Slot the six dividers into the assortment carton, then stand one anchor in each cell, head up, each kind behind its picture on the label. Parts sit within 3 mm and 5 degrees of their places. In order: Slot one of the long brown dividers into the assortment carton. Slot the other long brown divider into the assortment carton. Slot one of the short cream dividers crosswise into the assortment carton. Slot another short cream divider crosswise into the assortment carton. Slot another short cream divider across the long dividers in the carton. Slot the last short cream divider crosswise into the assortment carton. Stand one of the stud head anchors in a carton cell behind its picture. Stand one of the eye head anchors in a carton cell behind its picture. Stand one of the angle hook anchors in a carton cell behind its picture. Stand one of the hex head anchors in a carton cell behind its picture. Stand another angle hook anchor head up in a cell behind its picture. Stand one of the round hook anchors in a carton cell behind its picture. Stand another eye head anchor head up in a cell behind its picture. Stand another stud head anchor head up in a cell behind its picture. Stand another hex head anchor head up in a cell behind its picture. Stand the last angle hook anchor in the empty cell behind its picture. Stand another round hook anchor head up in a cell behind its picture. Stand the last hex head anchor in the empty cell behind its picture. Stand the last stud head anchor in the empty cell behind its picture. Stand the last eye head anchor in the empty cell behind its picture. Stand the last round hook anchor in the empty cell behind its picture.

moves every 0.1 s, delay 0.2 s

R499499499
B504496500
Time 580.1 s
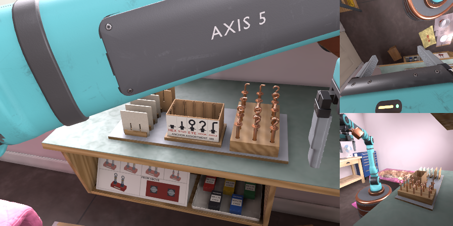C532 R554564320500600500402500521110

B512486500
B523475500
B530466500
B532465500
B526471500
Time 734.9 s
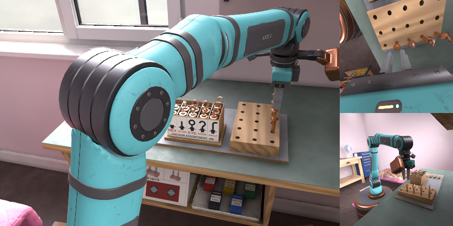C532 R569617441500600500530500595022

R499519499
R499511499
hold
hold
hold
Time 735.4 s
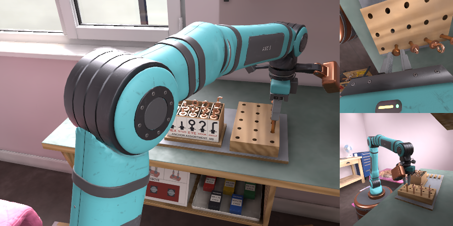C532 R569625442500600500529500596022

R499499500500500499478
hold
hold
R498498499500500500500
R499494499
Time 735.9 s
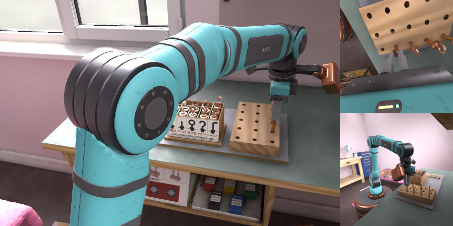C532 R569626442500600500529500596012

R499486499
R498471499
R497453500
R494437501
R489427503
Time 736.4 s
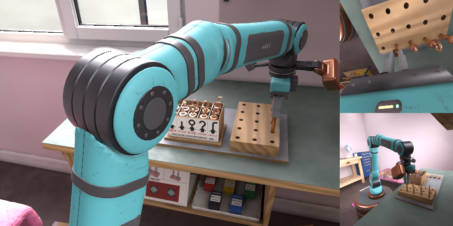C532 R569620442500600500529500596012

R479425507
R466430511
R452444517
R439462522
R431479526
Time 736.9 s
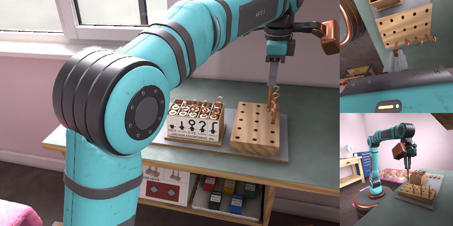C532 R561594445500600500529500596012

R426490528
R423495528
R422497528
R422498528
R422499529
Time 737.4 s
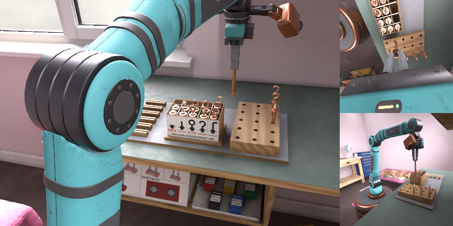C532 R534589457501600500529500596012

R423501529
R425504528
R434513524
R450524518
R468530511
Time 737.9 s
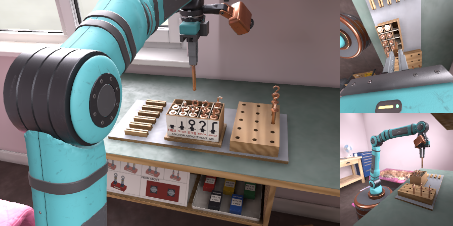C532 R506590469501600500529500596012

R483527505
R493520501
hold
hold
hold
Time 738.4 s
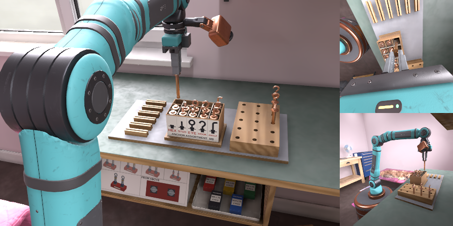C532 R498599472500600500529500596012

hold
hold
hold
hold
R501499499
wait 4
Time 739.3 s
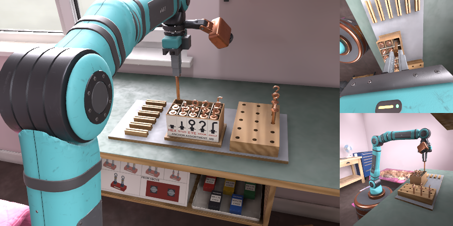C532 R498600472500600500529500596012

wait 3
R499507500500501500500
R499518500
R499536500
R500550500
R500555499
R500552499
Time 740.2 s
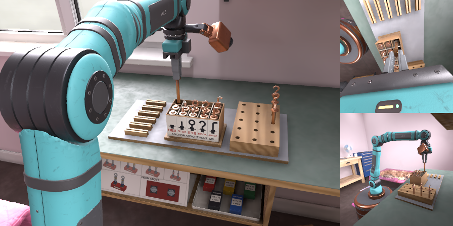C532 R498606472500600500530500595012

R500540498
R499528499
R499515499
hold
hold
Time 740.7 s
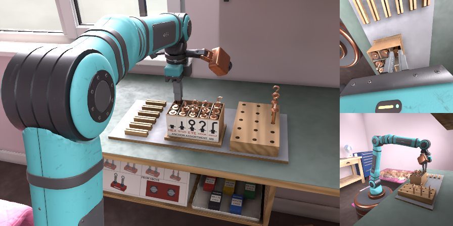C532 R498624472500600500530500595012

R500499499
hold
hold
R500499499500500500510
hold
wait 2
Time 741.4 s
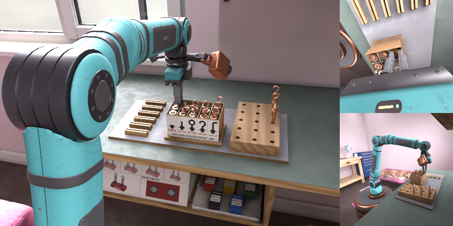C532 R498625472500600500530500595022

R500495499
R500489499
R504477498
R511464497
R525460494
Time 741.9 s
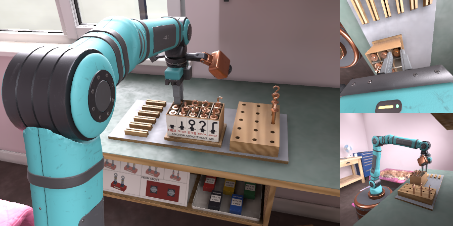C532 R498623472500600500530500595022

R542466490
R557477486
R566488484
R570494483
R572497483
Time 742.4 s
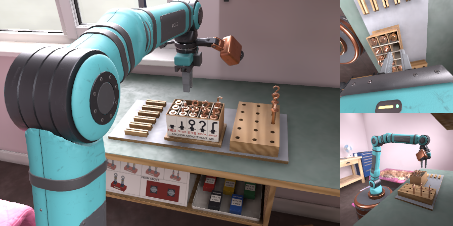C532 R511612469500600500530500595022

R572498483
R572498483
R572499483
R572499483
R571499483
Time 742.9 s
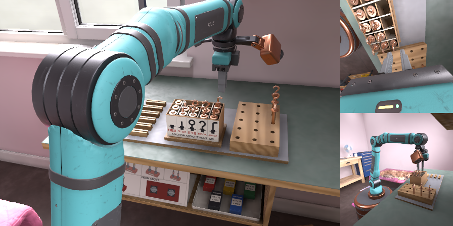C532 R538611462499600500530500595022

R569498484
R562500485
R553503487
R538507490
R524509494
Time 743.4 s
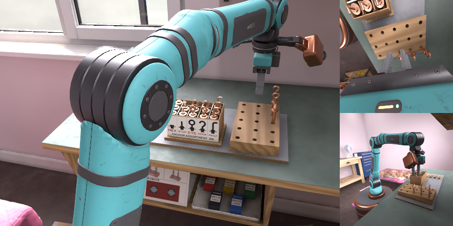C532 R564611455499600500530500595022

R511508496
R504505498
hold
hold
hold
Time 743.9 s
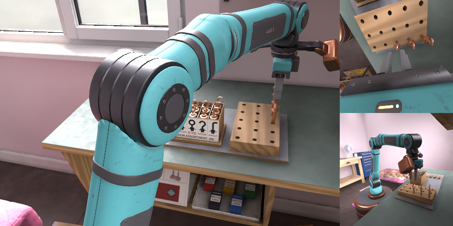C532 R573614453500600500530500595022

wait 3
R498499500
hold
hold
R498504500
R498510501
R498518501
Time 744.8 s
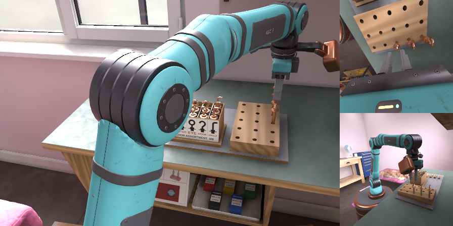C532 R573615453500600500530500595022

R499523501
R499521500
R499516499
R499509499
hold
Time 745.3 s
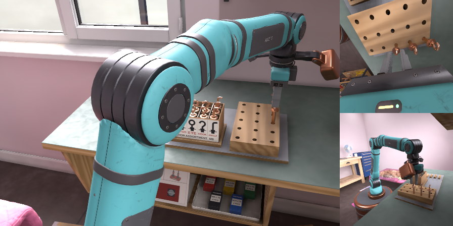C532 R572623454500600500530500595022

hold
R499499499500499500478
hold
hold
hold
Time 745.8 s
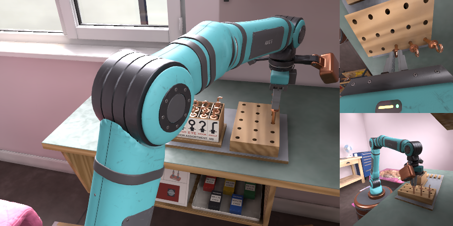C532 R572624454500600500530500596007

R499497499
R499491499
R499482499
R498465500
R497450500
R493436501
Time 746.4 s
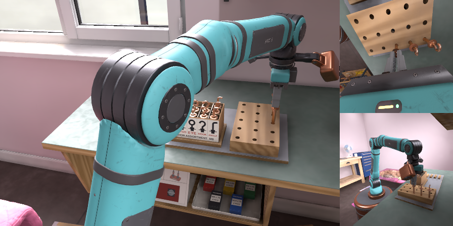C532 R572620454500600500529500596006

R487430501
R477429503
R466434505
R452448508
R440463511
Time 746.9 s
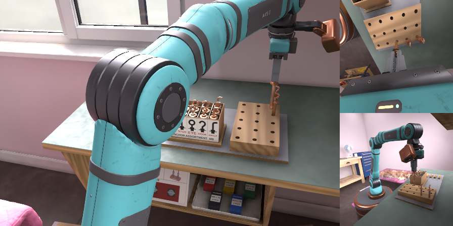C532 R567596455500600500529500596006

R431479513
R426489514
R424495514
R424498514
R424498514
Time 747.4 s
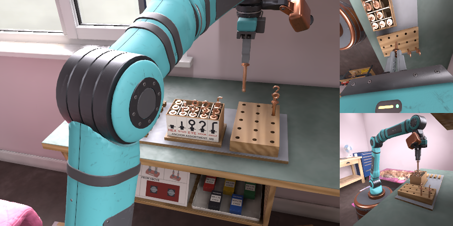C532 R543587461500600500529500596006

R424500514
R426503514
R432510513
R447519510
R463527506
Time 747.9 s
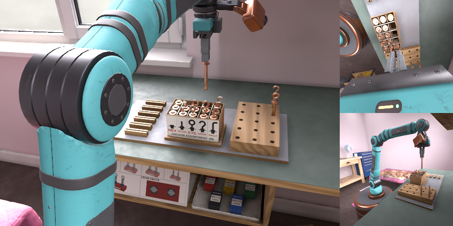C532 R515588468500600500529500596006

R480528503
R490523501
hold
R499506499
hold
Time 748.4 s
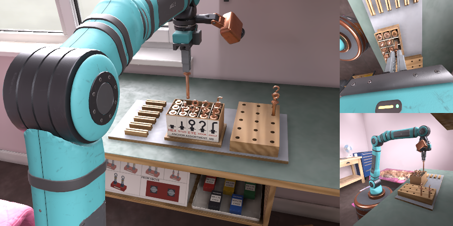C532 R506597470500600500529500596006

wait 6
R500498499
hold
hold
R500499499
hold
hold
R500507499
R499518499500501500500
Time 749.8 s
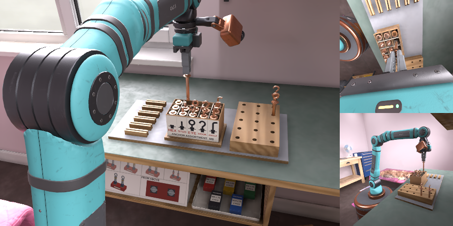C532 R506598470500600500529500596006

R499537499
R499551499
R500556499
R500552499
R500540499
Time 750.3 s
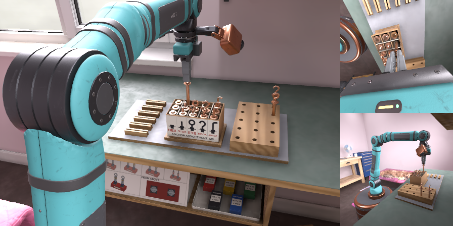C532 R506609470500600500530500595006

R499527499
R499515499
hold
hold
hold
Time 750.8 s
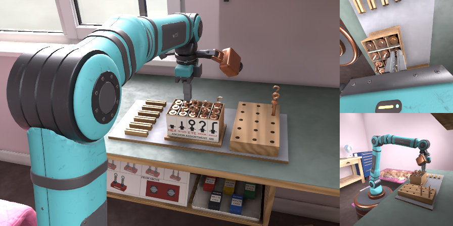C532 R506623470500600500530500595006

R500499499500500500516
hold
hold
hold
R499497499
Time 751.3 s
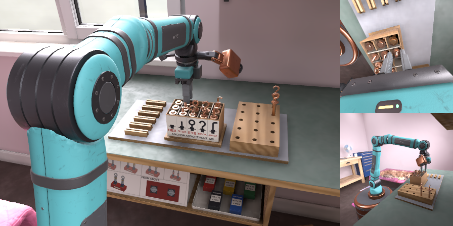C532 R506623470500600500530500595022

R499491499
R500483499
R507471499
R517463498
R537467498
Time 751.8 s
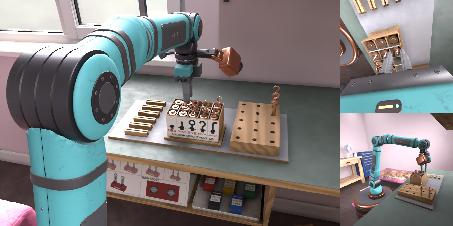C532 R506619470500600500530500595022

R554477497
R568489497
R575495497
R578498496
R579498496
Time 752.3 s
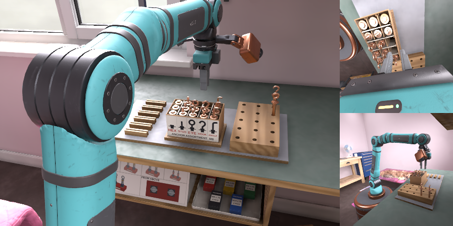C532 R526611469499600500530500595022

R579498496
R578499496
R577499496
R574499497
R565501497
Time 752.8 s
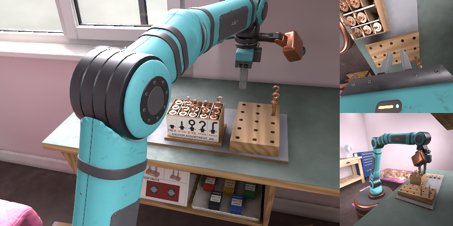C532 R556611467499600500530500595022

R554504497
R536508497
R521509498
R509508499
hold
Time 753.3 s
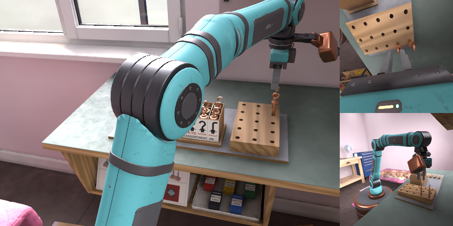C532 R576613465499600500530500595022

hold
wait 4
R498498500
hold
hold
R498503500
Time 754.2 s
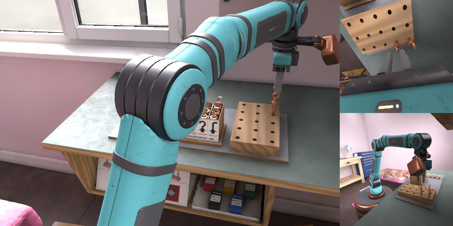C532 R576615465500600500530500595022

R498509501
R498517501
R498521501
R498520500
R498515499
